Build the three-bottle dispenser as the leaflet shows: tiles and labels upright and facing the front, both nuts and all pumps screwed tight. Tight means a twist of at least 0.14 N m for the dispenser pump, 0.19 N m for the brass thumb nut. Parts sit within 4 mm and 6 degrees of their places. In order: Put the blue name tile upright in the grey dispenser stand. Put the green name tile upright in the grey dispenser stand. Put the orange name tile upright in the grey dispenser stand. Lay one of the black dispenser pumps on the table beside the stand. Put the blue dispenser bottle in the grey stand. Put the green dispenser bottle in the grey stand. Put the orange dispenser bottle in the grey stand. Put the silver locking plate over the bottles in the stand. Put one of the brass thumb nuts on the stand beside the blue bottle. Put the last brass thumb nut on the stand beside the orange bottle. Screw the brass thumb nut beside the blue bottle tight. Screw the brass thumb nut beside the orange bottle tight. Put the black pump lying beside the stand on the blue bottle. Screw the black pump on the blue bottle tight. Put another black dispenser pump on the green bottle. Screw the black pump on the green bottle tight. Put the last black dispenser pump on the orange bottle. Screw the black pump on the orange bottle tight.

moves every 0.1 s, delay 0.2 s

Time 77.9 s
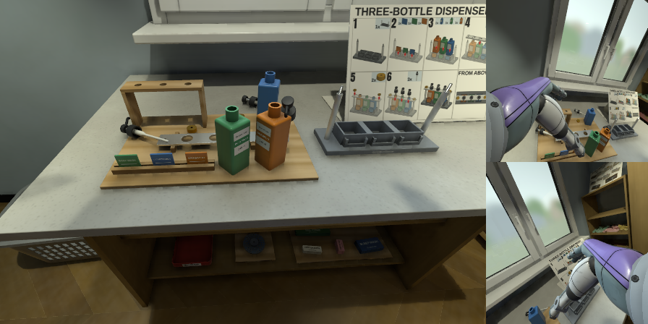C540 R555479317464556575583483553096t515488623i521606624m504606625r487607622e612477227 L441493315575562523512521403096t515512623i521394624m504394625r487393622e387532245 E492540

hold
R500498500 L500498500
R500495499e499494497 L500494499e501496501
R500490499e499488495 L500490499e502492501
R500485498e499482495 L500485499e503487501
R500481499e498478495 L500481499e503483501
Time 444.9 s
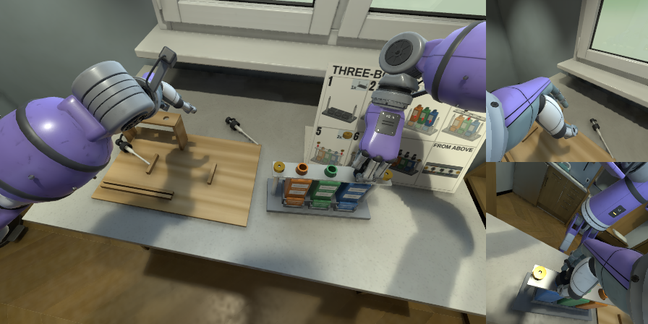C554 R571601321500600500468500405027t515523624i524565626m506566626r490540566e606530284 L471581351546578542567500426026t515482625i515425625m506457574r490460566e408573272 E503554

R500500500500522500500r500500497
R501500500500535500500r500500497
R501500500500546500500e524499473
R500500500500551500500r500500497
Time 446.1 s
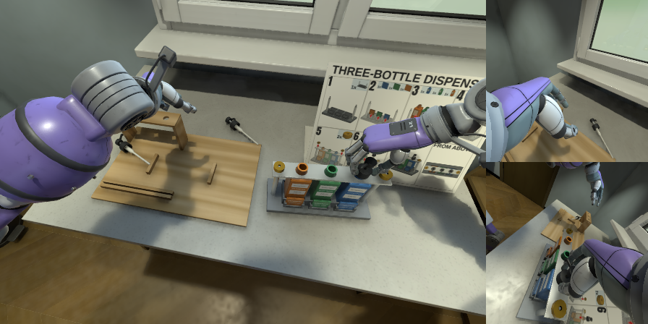C554 R572601321501600499407501537024t514527624i524566625m506567625r490542557e627529253 L471581351547578542567500426026t515482625i515425625m506457574r490460566e408573272 E503554

R500500499501534500500
R500501500500534501500
R500501500500534500500
R500501500500536500500
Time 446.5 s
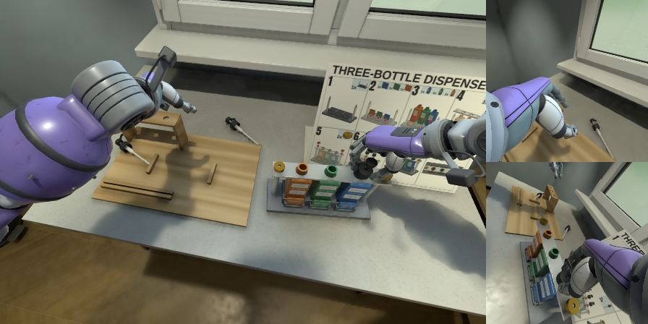C554 R572602320501600500439501579025t514527624i523566625m506567625r490542556e629528246 L471581351547578542567500426026t515482625i515425625m506457574r490460566e408573272 E503554

R500500500501543500500
R500500500500547499500
R500501501500550499500
R500501501500552499500e481506546
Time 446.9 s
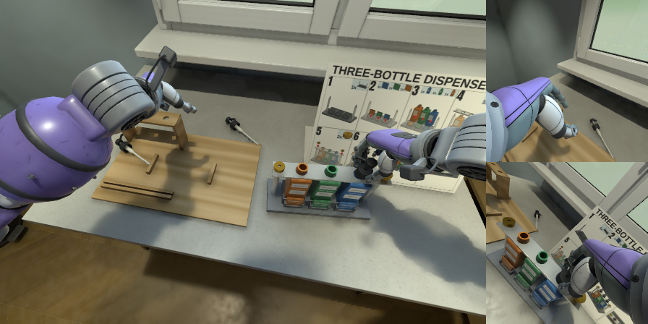C554 R571602320499600500490500599024t514527624i523566625m506567625r490542556e628530248 L471581351546578542567500426026t515482625i515425625m506457574r490460566e408573272 E503554

R500500500500553499500
R500500500500554499500
R500501500499553499500e471511542
R500501500499553499500
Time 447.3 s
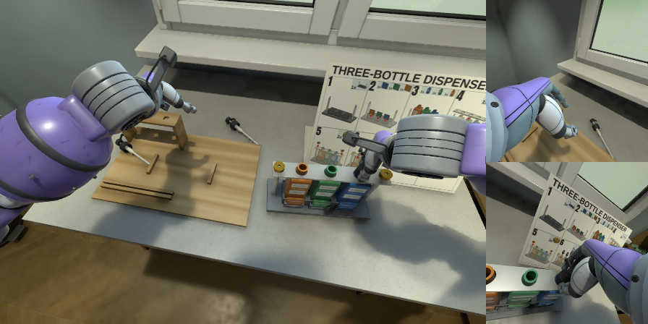C554 R571602321499600501560500580025t515527624i523566625m506567625r490542556e621533265 L471581351546578542567500426026t515482625i515425625m506457574r490460566e408573272 E503554

R500500499498553499500e472504532
R500500499498552499500e473491529
R500500499499543499500e479480523
R500500499500532499500e486481515
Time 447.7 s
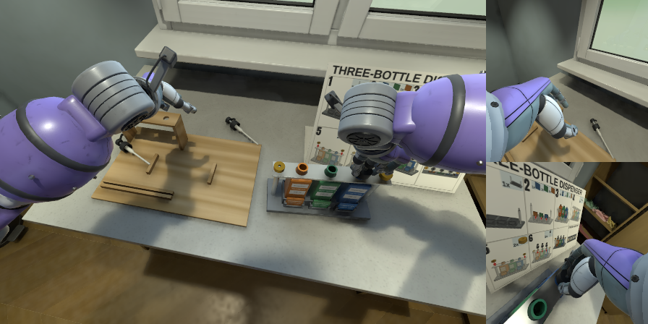C554 R571602321499600501599500515024t515527624i523566625m506567625r490542556e609537280 L471581351546578542567500426026t515482625i515425625m506457574r490460566e408573272 E503554

R500500499500517500500
hold
hold
R500500499499500500500
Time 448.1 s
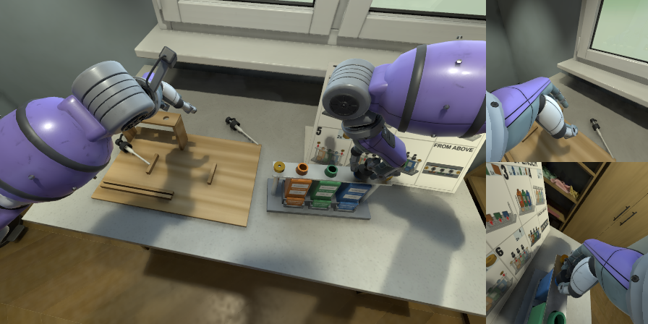C554 R572602321501600501595500468024t515527624i523566625m506567625r490542556e603530287 L471581351546578542567500426026t515482625i515425625m506457574r490460566e408573272 E503554

hold
hold
R500500500500498500500t501511497i499494498m500495498e499495501
Rt500503500i500498500m500499500e499493501
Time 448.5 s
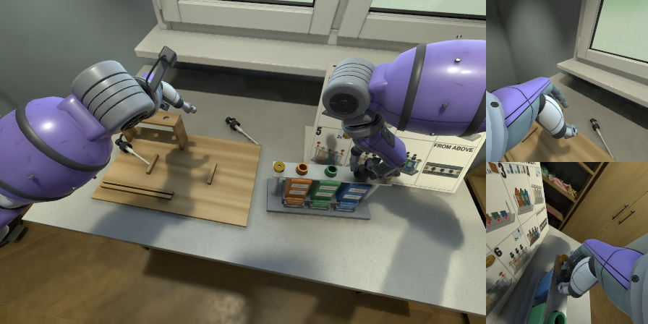C554 R572602321500600500594500467024t515527624i523566625m506567625r490542556e602531287 L471581351546578542567500426026t515482625i515425625m506457574r490460566e408573271 E503554

R500499499500497500500t500499500i500501500m500501500
R500498499t500499500i500502500m500501500e499492501
R499490500499500500500t500499500i500502500m500502500e498484502
R499481500t500498500i500503500m500503500e498479501
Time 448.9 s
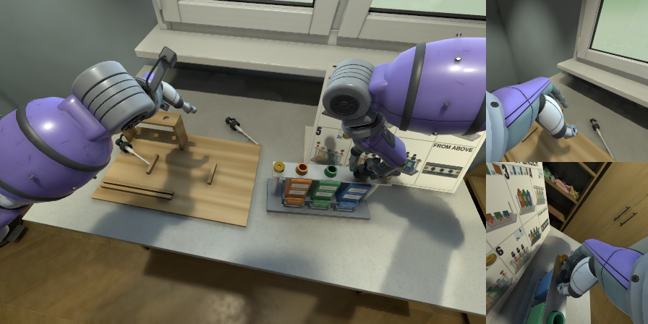C554 R572602321500600500595500470028t516525625i524568626m506568625r490542556e602529287 L471581351546578542567500426026t515482625i515425625m506457574r490460566e408573272 E503554

R499477500500491500500t500495500i500504500m500505500r500499502e502480497
R500479500500477500500t500496500i500504500r500499505e509482491
R500485500500461500500r500498506e514485486
R501491500500451500500r500499506e519489480
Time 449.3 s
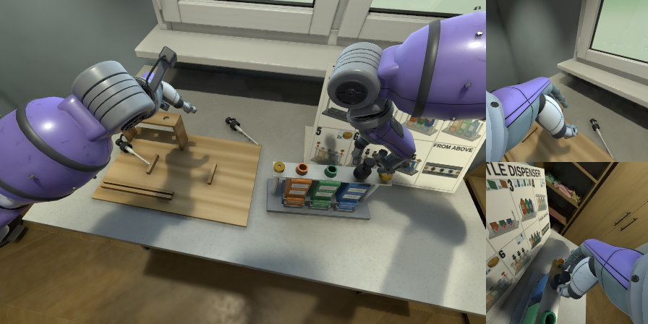C554 R571594321500600500598500479035t515522625i524572625m506572625r490542557e602521287 L471581351547578542567500426026t515482625i515425625m506457574r490460566e408573272 E503554

R500497500500448501500m501500500r500499505e525497473
R500499500500448501500
R500500500500447500500
R500500500500447500500
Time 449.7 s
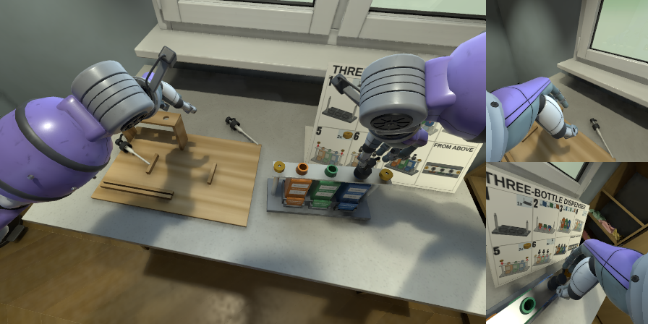C554 R571591321500600500588500548038t515520625i524573626m506573625r490540565e610517279 L471581351547578542567500426026t515482625i515425625m506457574r490460566e408573272 E503554

R500500500500447501500
R500500500500447501500
R501500500501450501500
R501500500501453501500
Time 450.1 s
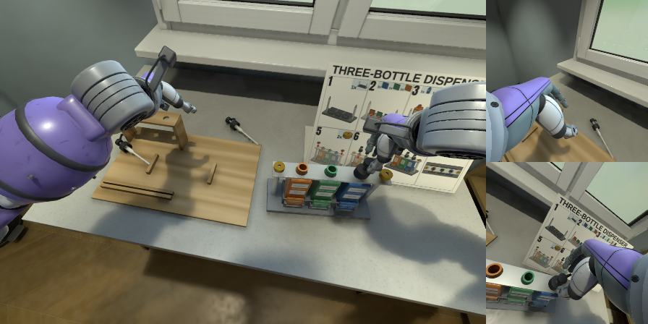C554 R571591320501600499529501596038t515520625i524573626m507573625r490540566e623520260 L471581351547578542567500426026t515482625i515425625m506457574r490460566e408573272 E503554

R501500500500458501500
R501500501500462502500
R501500502500464502500
R501499502500464501500
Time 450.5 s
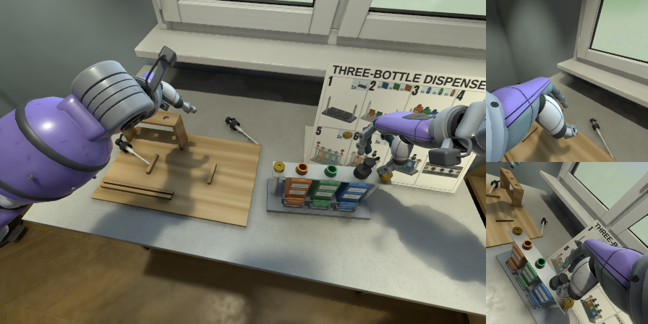C554 R571591320501600499462501593038t515520625i524573626m507573625r490540566e629523245 L471581351547578542567500426026t515482625i515425625m506457574r490460566e408573272 E503554

R501499502500464500500
R501500501500463500500
R500501500500458500500
R500500500500453501500
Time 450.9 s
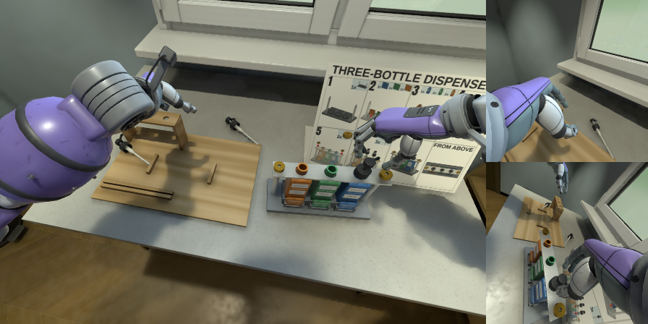C554 R571591321501600499421501561038t515520625i524573626m507573625r490540566e629523246 L471581351546578542567500426026t515482625i515425625m506457574r490460566e408573272 E503554

R499500500500449501500
R499500500500446501500e480500544
R499500500500446500500
R500500500500445500500e472497545
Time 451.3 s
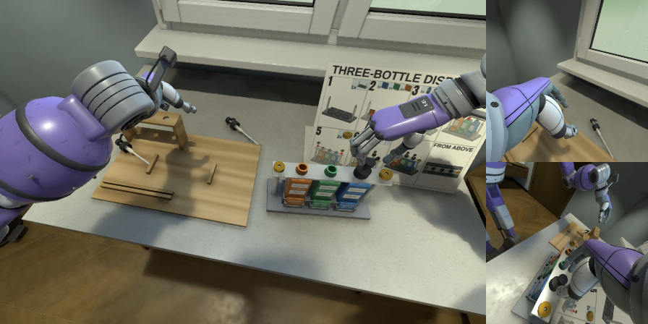C554 R571591321500600500400500496038t515520625i524573626m507573625r490540566e624523258 L471581351546578542567500426026t515482625i515425625m506457574r490460566e408573272 E503554

R500500500500445499500
R500500500500445499500
R500501500500446498500e471498532
R501501500500446498500
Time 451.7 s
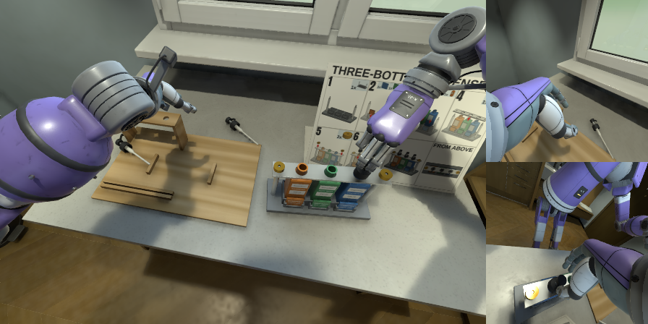C554 R571591321499600501433500426038t515520625i524573626m507573625r490540566e614523276 L471581351546578542567500426026t515482625i515425625m506457574r490460566e408573272 E503554

R501500500500445498500e477493520
R501500500500445499500
R501503501500451499500
R501509500500462499500e491498507
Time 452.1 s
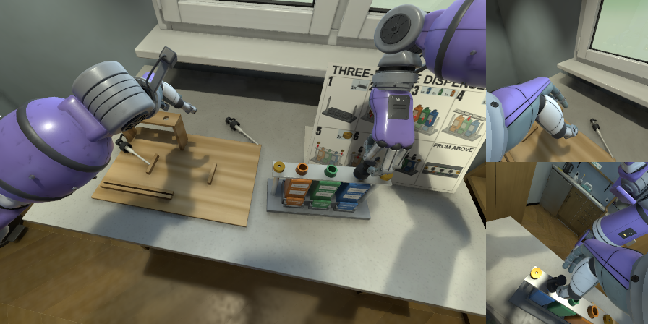C554 R571591321499600500505500400038t515520625i524573626m507573625r490540566e603522286 L471581351546578542567500426026t515482625i515425625m506457574r490460566e408573272 E503554

R501515500501476499500
R500520500501489499500
R500521500
R500517500
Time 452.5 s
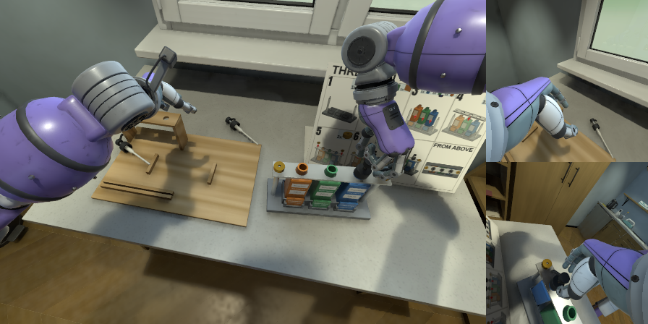C554 R571595321500600500551500414038t515520625i524573626m507573625r490540566e599521290 L471581351546578542567500426026t515482625i515425625m506457574r490460566e408573272 E503554

R500510500
R500504500
hold
hold
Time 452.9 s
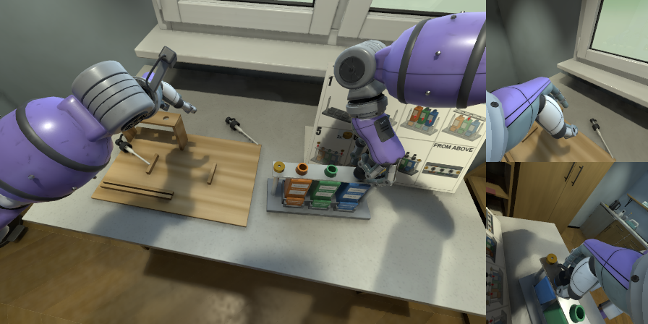C554 R571602321500600500552500414038t515520625i524573626m507573625r490540566e598525291 L471581351546578542567500426026t515482625i515425625m506457574r490460566e408573272 E503554

Rt500504500i500496500m500497500
Rt500506500i500495500m500495500
Rt500506500i500494500m500495500
Rt500505500i500494500m500495500
Rt499500500i500494500m500495500
Ri500499499m500498500
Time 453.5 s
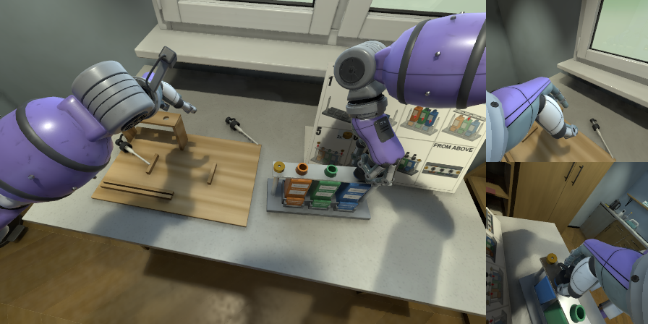C554 R571602321500600500551500414029t515524625i524569626m507569625r490540566e598525290 L471581351546578542567500426026t515482625i515425625m506457574r490460566e408573272 E503554

Rt500509498i499497499m500499499
Rt502517496i499496498m499497498r500500497
R500500500500503500500t502520494i499492498m499494497
R500500500500513500500t502517496r500500497
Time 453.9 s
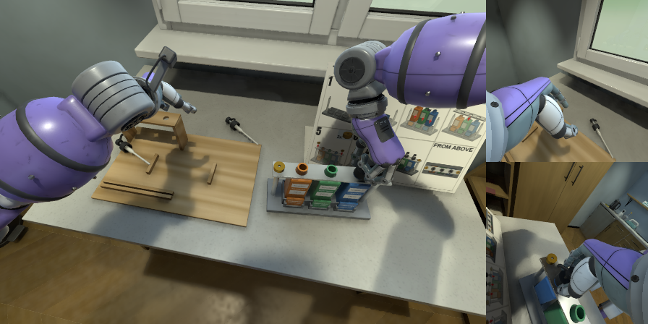C554 R571602321500600500551500414027t515524625i524566625m507566625r490540566e598525291 L471581351546578542567500426026t515482625i515425625m506457574r490460566e408573272 E503554

R500500500500526500500t502516496i499491498m500493498r500500497e503503498
R500500500500540500500
R500500500500549500500r500500497e512505491
R501500499500554500500
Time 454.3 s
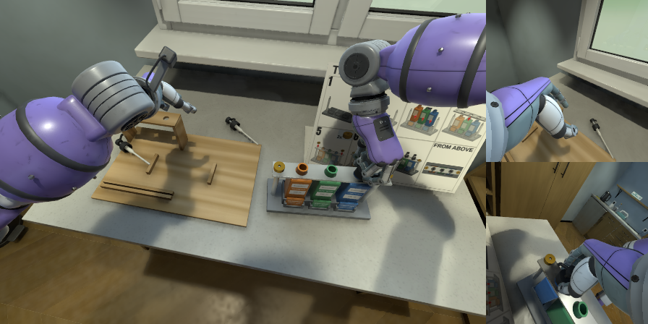C554 R571602321500600500534500406024t515527624i524567625m506566625r490540562e599526290 L471581351546578542567500426026t515482625i515425625m506457574r490460566e408573272 E503554

R501500499500555500500r500501497
R501500499500554501500e526503476
R500500499500553501500
R500500499500553501500r500501499
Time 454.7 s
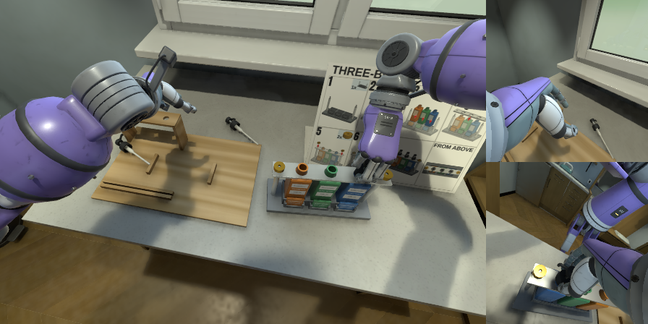C554 R571602321501600500460500408025t515526624i524566625m506566625r490540559e606529284 L471581351547578542567500426026t515482625i515425625m506457574r490460566e408573271 E503554

R500500499500553500500e529498460
R500500499500554500500
R500500499500553501500r499501499e524495457
R501500499501552501500
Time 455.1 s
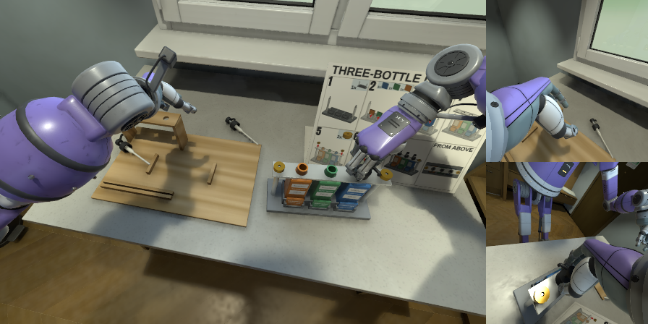C554 R571602321501600499407500463024t514526624i524566625m506566625r490542557e618529270 L471581351547578542567500426026t515482625i515425625m506457574r490460566e408573271 E503554

R501500499501549500500
R500500499500543500500t504517496
R499500499500536500500e506494482
R498500499501533500500
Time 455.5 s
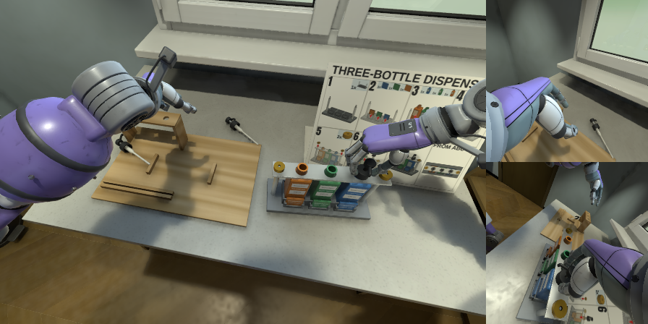C554 R572602321500600499408501538024t514527624i524566625m506566625r489543556e626527254 L471581351547578542567500426026t515482625i515425625m506457574r490460566e408573272 E503554

R498500499501532500500e504505486
R499500499501532500500
R500500499500534499500
R499500499500536499500
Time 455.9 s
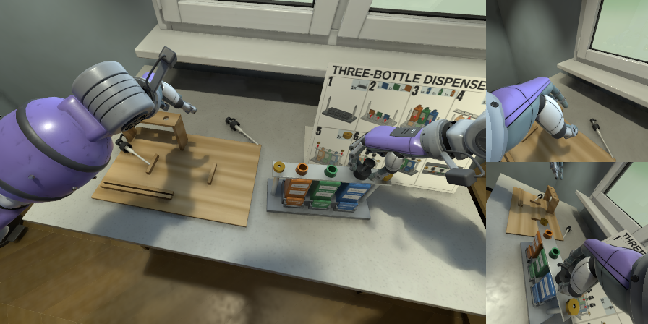C554 R571602321500600499438500578024t515527625i524566626m506566625r489543556e628526247 L471581351546578542567500426026t515482625i515425625m506457574r490460566e408573271 E503554

R499500499501541499500i498490497
R499500500501545499500
R499500500501551499500e487504537
R499500500501553499500
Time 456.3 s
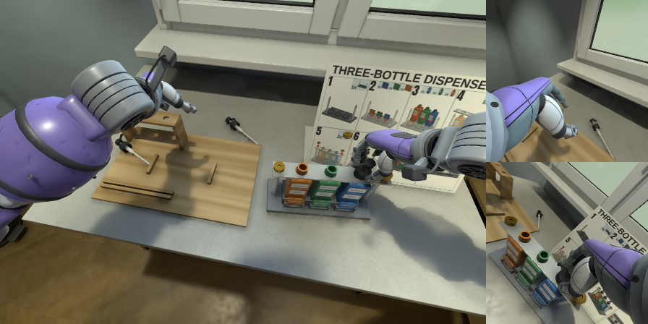C554 R571602320499600499486501599024t515527625i524567626m506566625r489543556e628529248 L471581351546578542567500426026t515482625i515425625m506457574r490460566e408573272 E503554

R499500501500554499500
R499500501500553499500e471508549
R499500500500554498500
R500500500499554498500e469510538
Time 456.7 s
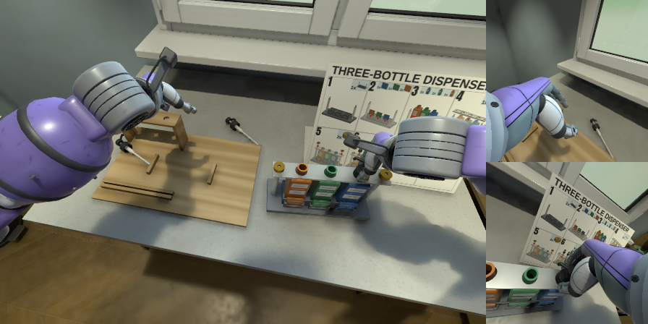C554 R571603321498600500558501581024t516527625i524567625m506566625r489543556e621532265 L471582351546578542567500426026t515482625i515425625m506457574r490460566e408573272 E503554

R499500500499555499500e471508532
R499500500499551499500e474496527
R499500500499543499500e478486523
R500499500499531499500e484482516
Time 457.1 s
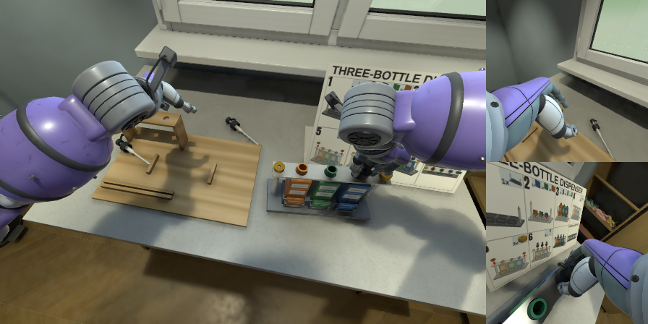C554 R571603321499600500599501515024t516527625i524567625m506566625r489543556e609535281 L471581351546578542567500426026t515482625i515425625m506457574r490460566e408573272 E503554

R500499500500517499500
hold
hold
Rt502515496i498491498
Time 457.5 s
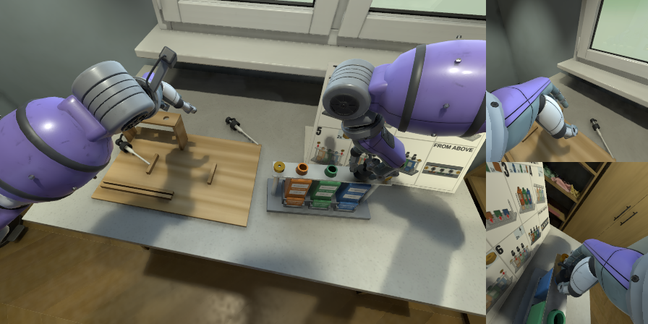C554 R571602321500600500595500468024t516527625i524566625m506566625r489543556e602530287 L471581351546578542567500426026t515482625i515425625m506457574r490460566e408573272 E503554

R500500500500499500500t501507498i499496499m500497499e499496501
R500500500500498500500t500499500i501500500m500501500e498493502
R500499500500497500500i500501500e498492502
R500498500t500499500i500502500m500502500e499493501
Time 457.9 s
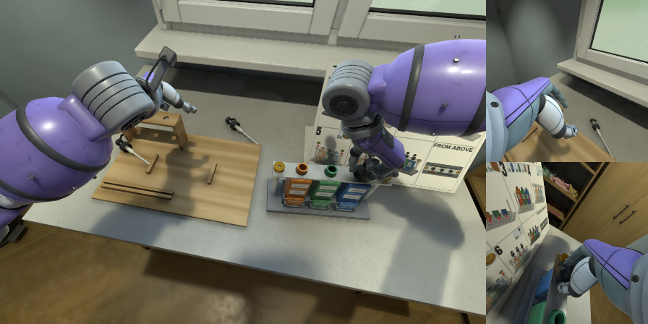C554 R571602321500600500595500468025t516526625i524567626m506566625r489543556e602530287 L471581351546578542567500426026t515482625i515425625m506457574r490460566e408573272 E503554

R501490501499501500500t500499500i500502500m500502500e500491500
R501482501499501500500t500497500i500503500m500503500e499484500
R500477501500491500500t500495500i500504500m500505500r500499504e502478497
R500479500500477500500r500499505e506478493
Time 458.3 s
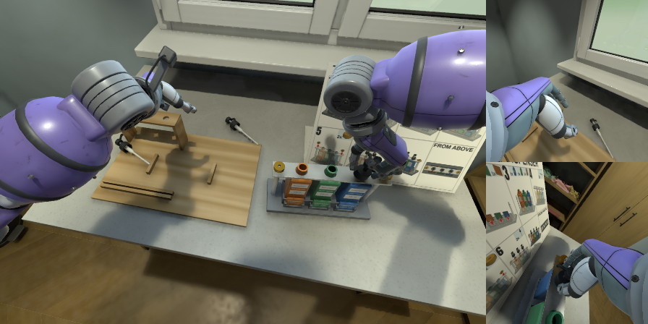C554 R571600321500600500595500469030t516524625i524569626m506569625r489543556e602526288 L471581351546578542567500426026t515482625i515425625m506457574r490460566e408573272 E503554

R500485499500462500500t500498500r501499505e514483486
R500492499500453500500r501499505
R500497500500448500500r500499505
R500500500500447500500r500499504
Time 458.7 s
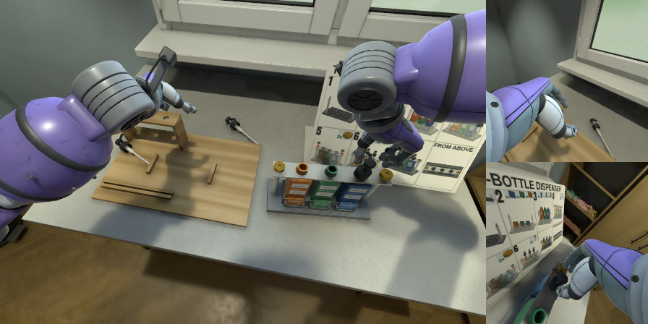C554 R571592321500600500600500509038t515520625i524573626m506573625r490541561e605518285 L471581351547578542567500426026t515482625i515425625m506457574r490460566e408573272 E503554

R500500500500448500500
R500500500500448501500
R500500500500447501500
R501500500500448501500
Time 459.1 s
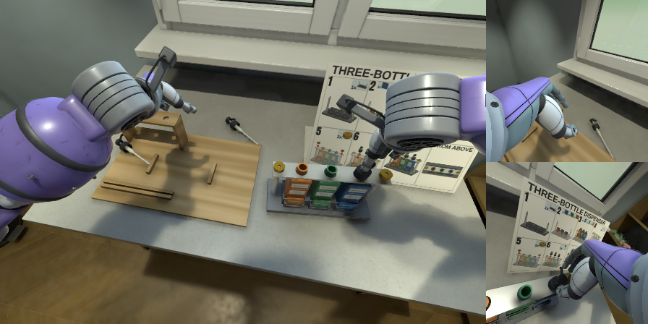C554 R571592321501600499564500577038t515520625i524573626m506573625r490540566e616517272 L471581351547578542567500426026t515482625i515425625m506457574r490460566e408573271 E503554

R501500500500451501500
R501500500500454501500
R501500500500457502500
R501500501500461502500
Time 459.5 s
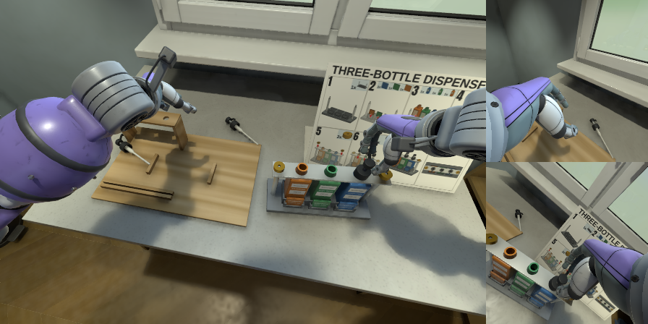C554 R571592321501600499495501600038t515520625i524573626m506573625r490540566e627521252 L471581351547578542567500426026t515482625i515425625m506457574r490460566e408573272 E503554

R501500501501464502500
R501499502501465501500
R501500501500464501500e498505507
R501500501500462500500
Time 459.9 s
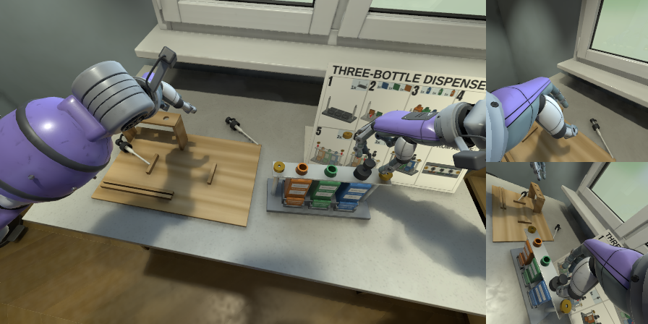C554 R571592320501600499442501581038t515520625i524573626m506573625r490540566e629523245 L471581351547578542567500426026t515482625i515425625m506457574r490460566e408573272 E503554

R500500500500458500500e494509520
R499499501500453501500
R499501500499449501500
R500501501500449500500e482500541
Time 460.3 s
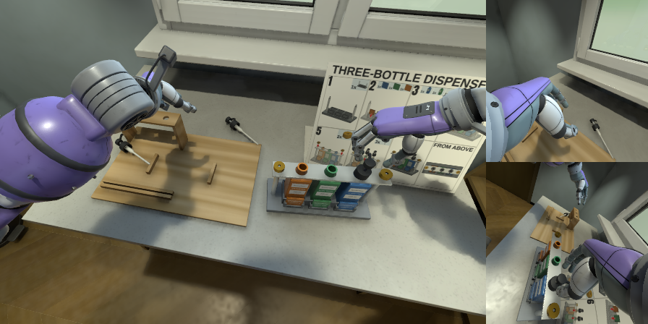C554 R572592321501600500406501535038t515520625i524573626m506573625r490540566e628525250 L471581351546578542567500426026t515482625i515425625m506457574r490460566e408573272 E503554

R500504500500455500500
R500509500500465500500
R500516500500479500500
R500522500500492499500
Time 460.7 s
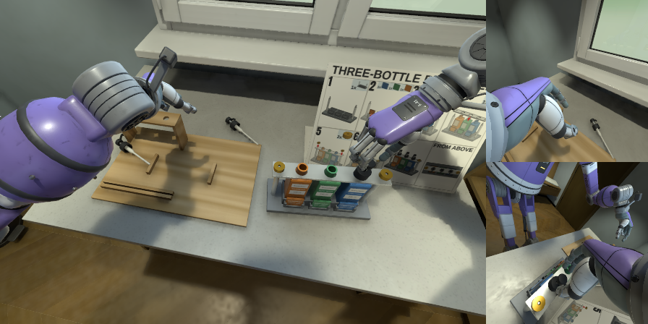C554 R571593321500600500405500468038t515520625i524573626m506573625r490540566e621527266 L471582351546578542567500426026t515482625i515425625m506457574r490460566e408573272 E503554

R500521500
R501515500
R500509500
R500503500
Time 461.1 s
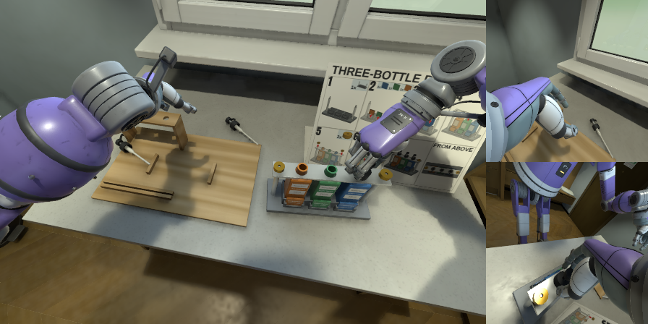C554 R571601321500600500410500456038t515520625i524573626m506573625r490540566e617530271 L471581351546578542567500426026t515482625i515425625m506457574r490460566e408573272 E503554

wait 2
Rt500503500i500497500m500498500
Rt500506500i500494500m500495500
Rt500506500i500494500
Rt499506500i500494500m500495500
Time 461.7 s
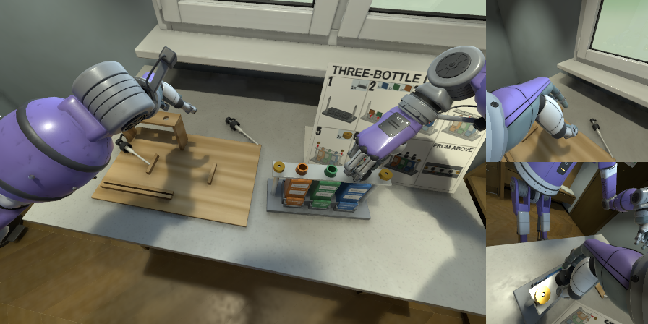C554 R571602321500600500410500456037t515521625i524572626m506573625r490540566e617531271 L471581351546578542567500426026t515482625i515425625m506457574r490460566e408573272 E503554

Rt500501500m500495500
Ri499499499m500495500
Rt500507498i499496499m500499499
Rt501515496i499494498m500498498r500500498
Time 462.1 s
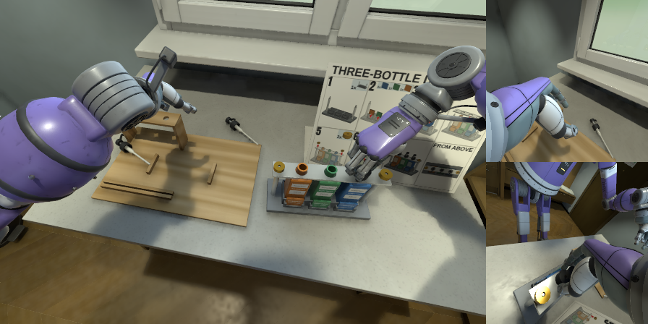C554 R571602321500600500410500456027t515525625i524567626m506567626r490540566e617531271 L471581351546578542567500426026t515482625i515425625m506457574r490460566e408573272 E503554

Rt501516496i499493499m500496498r500500497
R500500500500510500500t501513497r500500497e504496495
R500500500500522500500i499492498m500494498r500500497
R501500500500536500500t501513497r500500497
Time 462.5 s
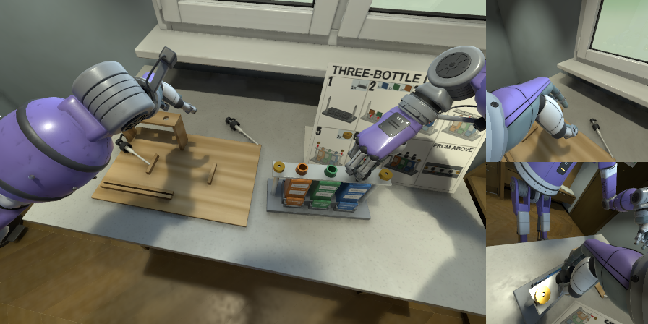C554 R571602321500600500410500456025t515527624i524567626m506567625r490540564e617531271 L471581351546578542567500426026t515482625i515425625m506457574r490460566e408573272 E503554

R501500499500547500500t502513497r500500497
R500500499500549500500t503515496i499492498r500500497e518494462
R500501500500548500500t504516496i498491498m500493498r500501497
R500501500500543500500t504517495m500492497
